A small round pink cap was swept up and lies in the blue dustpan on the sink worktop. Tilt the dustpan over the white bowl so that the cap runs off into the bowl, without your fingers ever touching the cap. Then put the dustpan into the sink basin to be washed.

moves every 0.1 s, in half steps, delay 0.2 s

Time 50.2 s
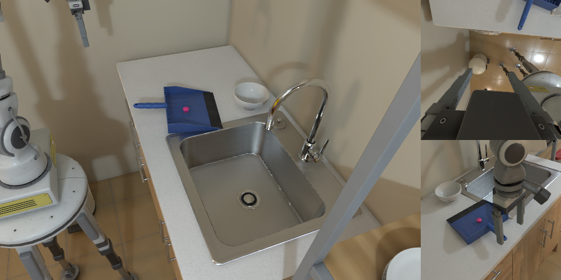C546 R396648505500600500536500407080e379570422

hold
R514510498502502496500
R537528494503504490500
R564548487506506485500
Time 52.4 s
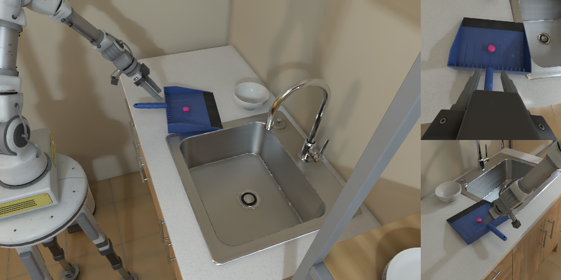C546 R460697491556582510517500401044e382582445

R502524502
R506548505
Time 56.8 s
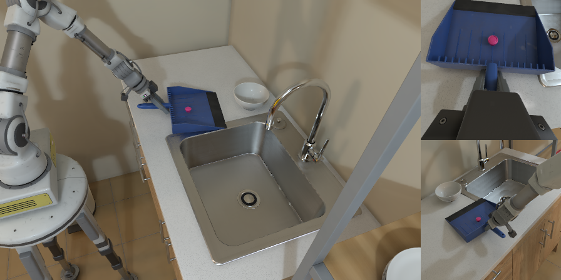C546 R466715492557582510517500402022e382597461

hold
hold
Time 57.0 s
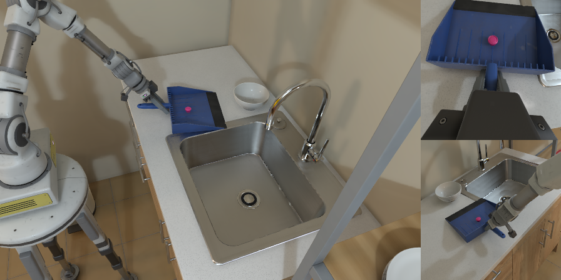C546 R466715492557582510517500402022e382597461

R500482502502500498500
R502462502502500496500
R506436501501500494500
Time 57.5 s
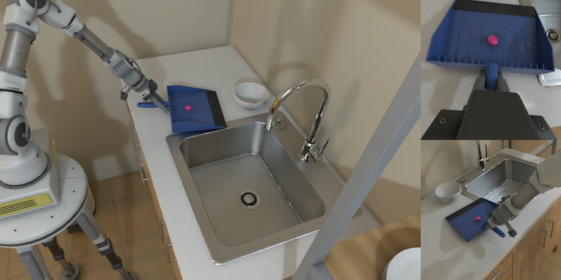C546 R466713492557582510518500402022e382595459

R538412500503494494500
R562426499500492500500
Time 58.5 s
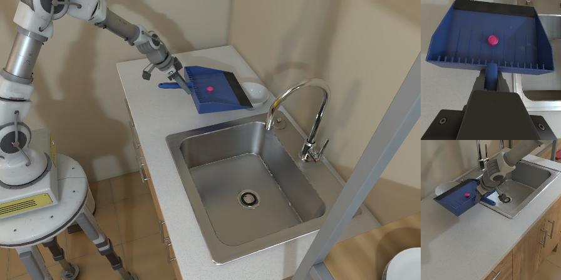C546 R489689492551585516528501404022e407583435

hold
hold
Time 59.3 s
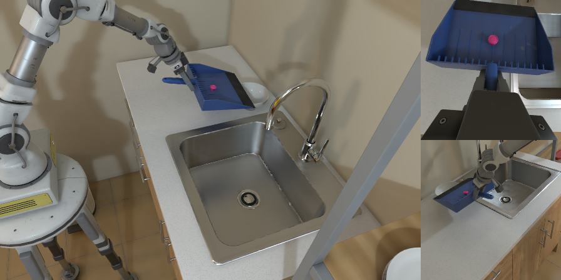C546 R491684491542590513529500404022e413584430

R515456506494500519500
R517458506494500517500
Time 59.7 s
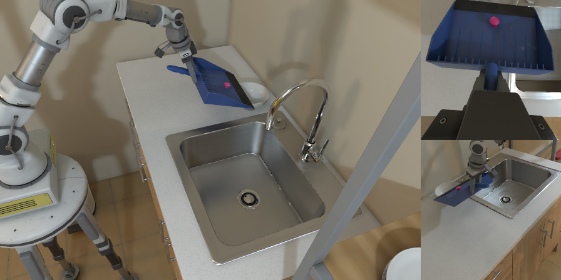C546 R493676492526596509529501404022e420588428

R521462508496500518500
R521466506496500516500
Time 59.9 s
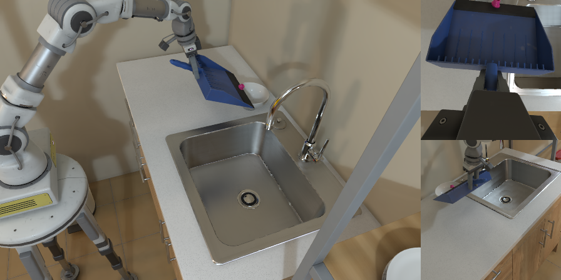C546 R495672493520598506529500404022e424591430

R514476503497500510500
hold
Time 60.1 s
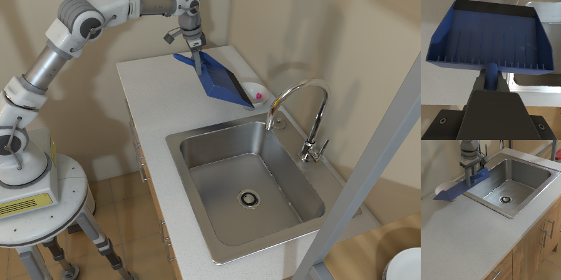C546 R497668494513599505529501404022e428595431

hold
hold
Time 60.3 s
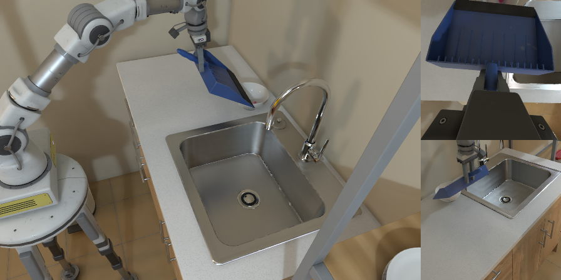C546 R499666494508600503529501404022e431600434

hold
hold
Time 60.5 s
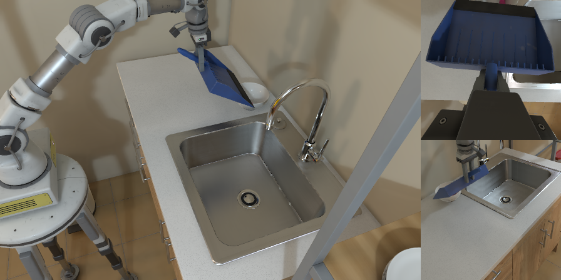C546 R499666494508600503529501404022e431600434

hold
hold
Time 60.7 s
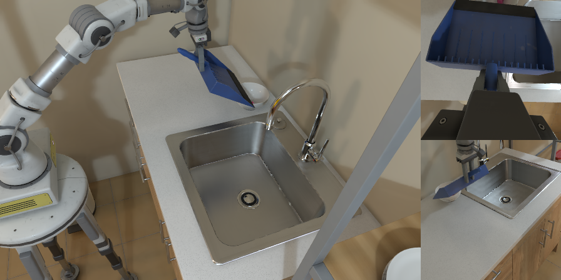C546 R499666494508600503529501404022e431600434

hold
hold
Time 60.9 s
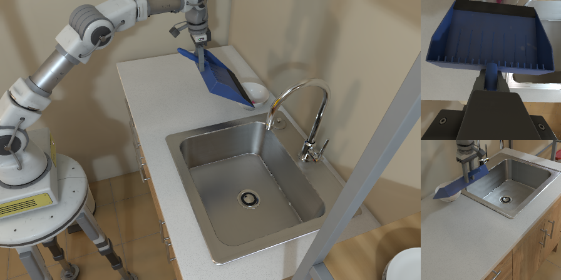C546 R499666494508600503529501404022e431600434

hold
hold
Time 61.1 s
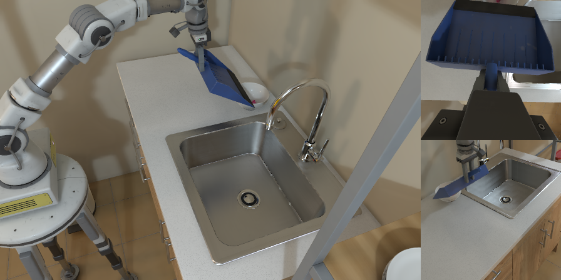C546 R499666494508600503529501404022e431600434

hold
hold
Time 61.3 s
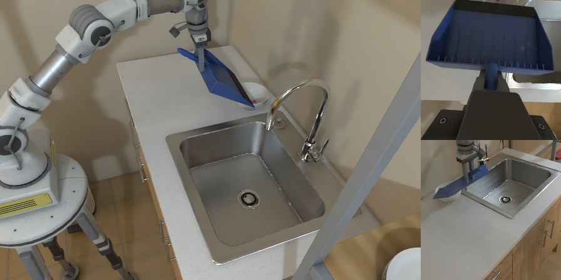C546 R499666494508600503529501404022e431600434

R507504491500510498500
R512508479501522494500
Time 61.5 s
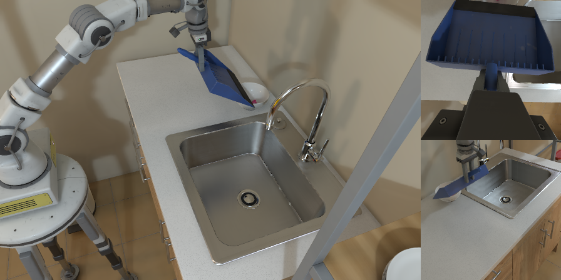C546 R499666494508600503529501404022e431600434

R520514464503532492500
R521514458503538490500
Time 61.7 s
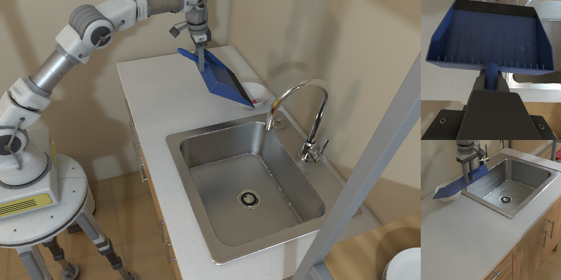C546 R499666494509600503528501404022e431600434

R525516452501540490500
R525518454499542490500
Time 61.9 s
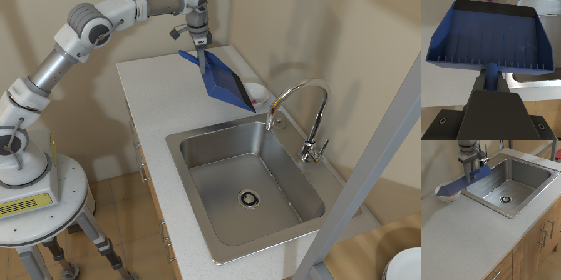C546 R501667491511599502518500402022e430598432

R525520452499542488500e497488488
R525520450499542488500e497488490
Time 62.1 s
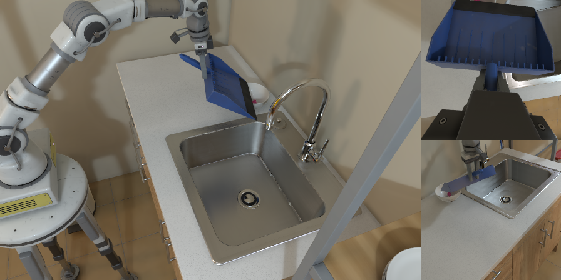C546 R503669486514599501505501400022e429596431

R526520448499542488500
R526518448499542488500
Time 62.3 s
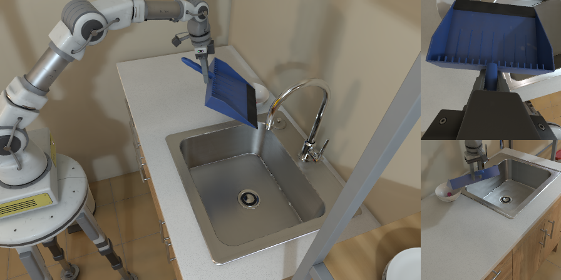C546 R505671482517598499491500400022e429595430

R526522448497542490500
R528522447495540489500
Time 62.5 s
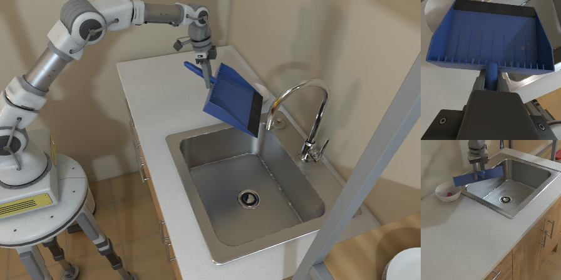C546 R508673477521598496477501403022e428594429

R528526445493540489500
R526526442493540489500
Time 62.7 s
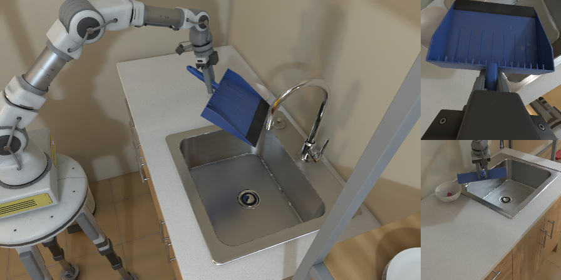C546 R510675472523597492463501407022e428594429

R526526440493542489500
R529528439493542489500
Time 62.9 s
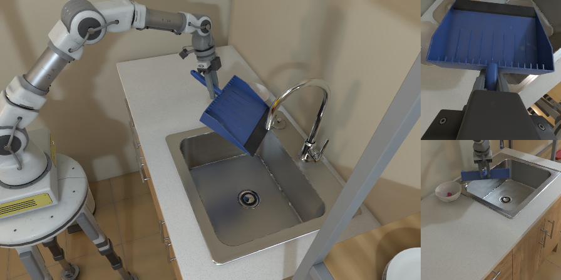C546 R513678467525596487451501413022e428595430

R531532435491540489500
R532536429489540489500
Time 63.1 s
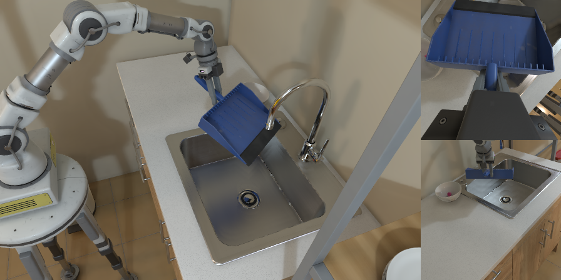C546 R516680461525595482440501420022e429596431

R537544419485538488500
R540554412483536488500
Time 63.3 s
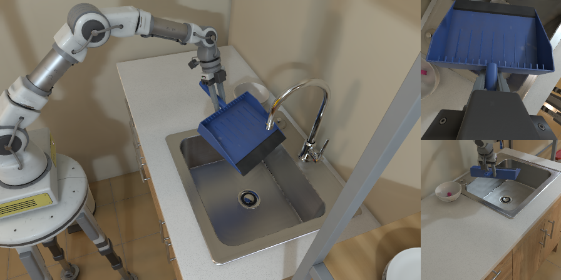C546 R518683457525594477431501427022e431598432

R542566410483532488500
R542576410483528488500
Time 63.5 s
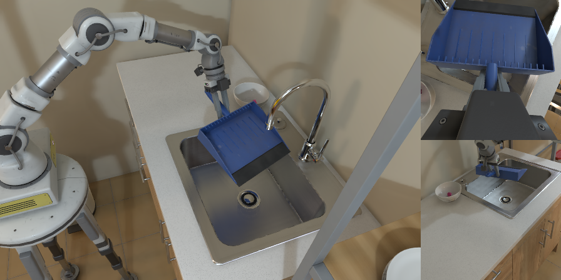C546 R522687448525592469421501439022e433602433

R537586419485524490500
R532594427485520492500
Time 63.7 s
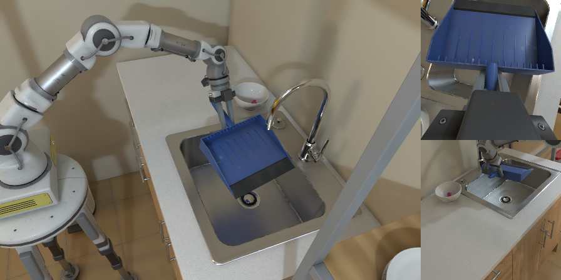C546 R526693439524589461414501448022e436607434

R524604442487516495500
R519612456490512495500
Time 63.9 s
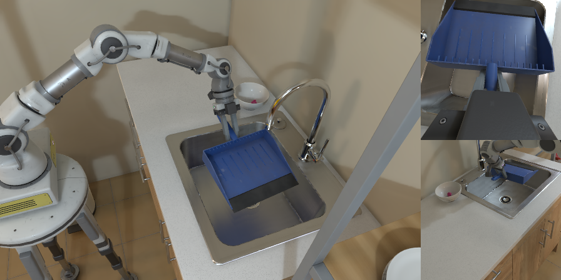C546 R529702432523586455410501456022e440613435

R513618473494508497500
R506620485496504498500
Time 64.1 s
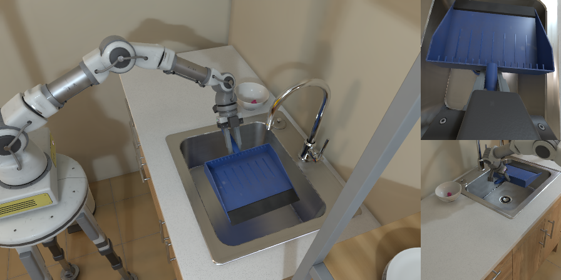C546 R532711425522584450408501461022e444621436

R503620494
R500618500
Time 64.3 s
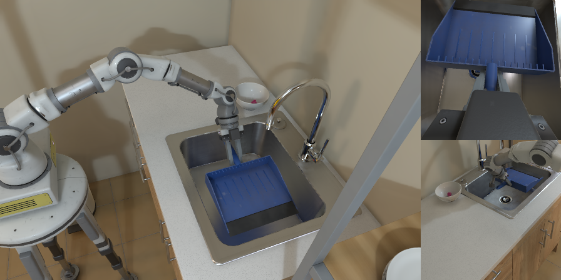C546 R533723422521583448407501464022e447630436

R500604500
R500588500
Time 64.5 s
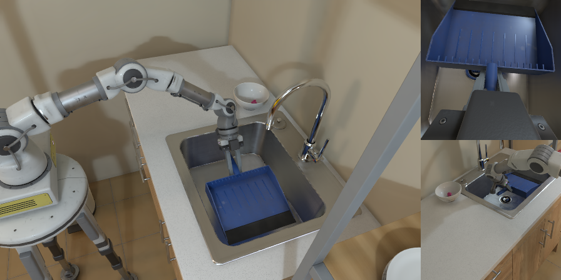C546 R534734422521583447406501465022e449639437

R500566500
R500552500
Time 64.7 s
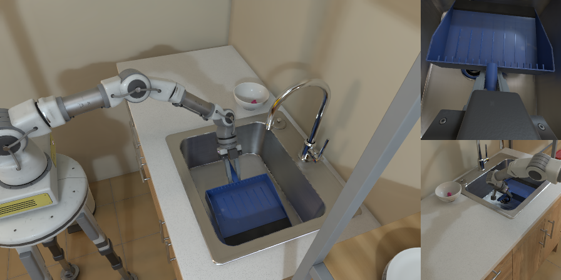C546 R534745422521583447406501465022e450647436

R500536500
R500526500
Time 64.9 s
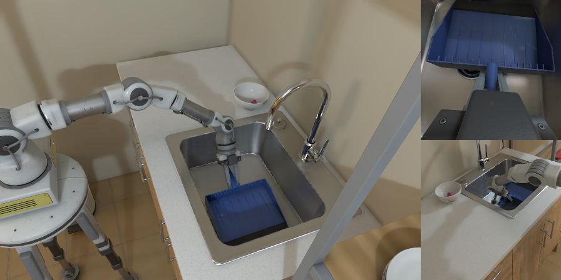C546 R534752422521583448406501465022e451654436

R500512500
hold
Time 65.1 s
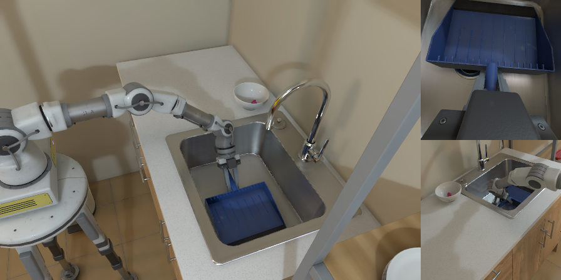C546 R534756422521583448407501464022e451658435

hold
hold
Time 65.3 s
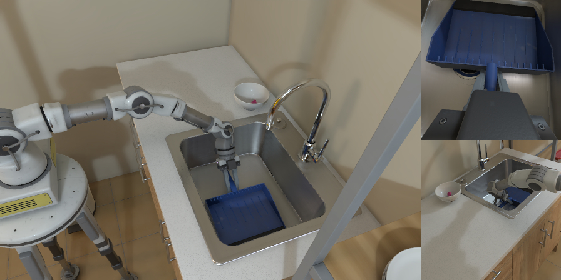C546 R534758421521582446407500464022e451660435

R500502500502502500522
hold
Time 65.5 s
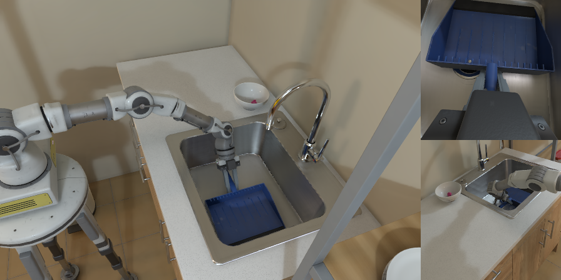C546 R534758421521582446407501464022e451660435

hold
hold
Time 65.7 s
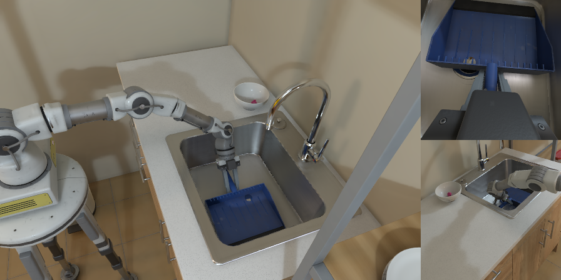C546 R534758422521582446407500465026e451660435

R500496500
R500478502
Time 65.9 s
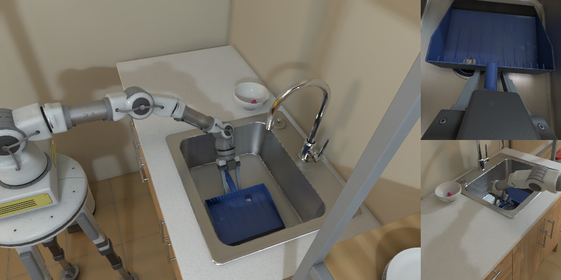C546 R534758422520582447406501465044e451660435

R499452506
R499424510
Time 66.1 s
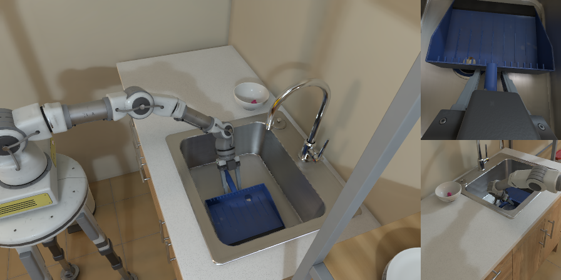C546 R534758421520582447406501465044e451660435

R495406510e491412507
R489394507
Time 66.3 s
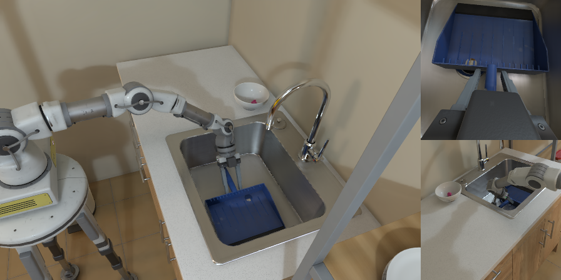C546 R534753422521582447406501465044e451656436

R484388502500500500536
R478390498
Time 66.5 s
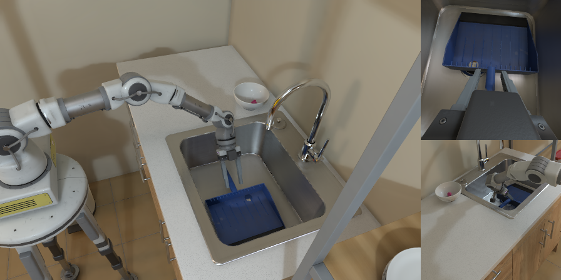C546 R533743423521582447406501465044e450649437

R475390493
R473394491498500502500
